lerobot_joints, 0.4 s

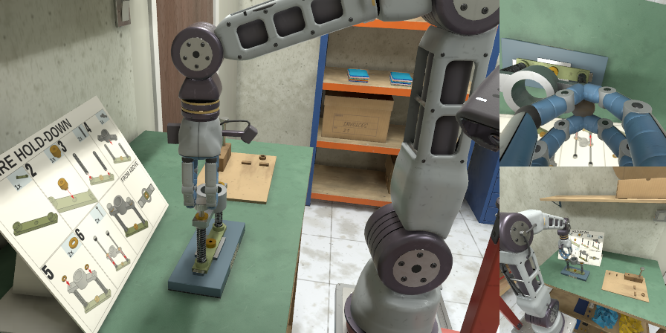R joints -9 -6 116 1 69 -93, 679 59 166, 0 2 -100, -20 98 2, 0, tips 19 -3 145, 18 6 146, -18 5 145, -18 -4 145. Torso joints 245. Base. Camera 491 690 533, 15 -90 -42, -98 -18 3
{"j1.pos": -8.7, "j2.pos": -5.6, "j3.pos": 116.2, "j4.pos": 0.9, "j5.pos": 69.4, "j6.pos": -93.2, "grip.pos": 0, "thumb_x.pos": 19.0, "thumb_y.pos": -3.1, "thumb_z.pos": 145.2, "index_x.pos": 18.4, "index_y.pos": 6.0, "index_z.pos": 145.9, "middle_x.pos": -18.4, "middle_y.pos": 5.1, "middle_z.pos": 145.1, "ring_x.pos": -18.4, "ring_y.pos": -4.0, "ring_z.pos": 144.9, "t1.pos": 244.9, "forward.pos": 0.0, "left.pos": 0.0, "turn_left.pos": 0.0}

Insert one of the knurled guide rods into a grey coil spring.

{"j1.pos": -8.8, "j2.pos": -5.9, "j3.pos": 117.2, "j4.pos": 0.6, "j5.pos": 67.8, "j6.pos": -92.9, "grip.pos": 0, "thumb_x.pos": 18.0, "thumb_y.pos": 27.7, "thumb_z.pos": 122.3, "index_x.pos": 18.4, "index_y.pos": -38.0, "index_z.pos": 108.0, "middle_x.pos": -18.4, "middle_y.pos": -37.7, "middle_z.pos": 109.2, "ring_x.pos": -18.4, "ring_y.pos": 37.8, "ring_z.pos": 109.0, "t1.pos": 244.9, "forward.pos": 0.0, "left.pos": 0.0, "turn_left.pos": 0.0}
